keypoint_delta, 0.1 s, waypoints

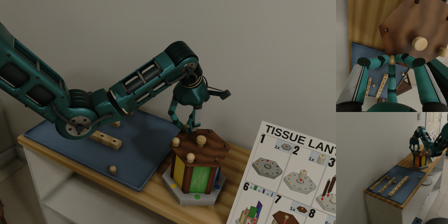R 94 494 647, 0 100 0, -62 0 -79, 16, tips 0 -16 151, 14 8 152, -14 8 152. Base. Camera 668, 4 57 82, 100 -8 0

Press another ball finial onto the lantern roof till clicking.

R501497500501500504496500497t500496500i503502500m498501500 B500500500
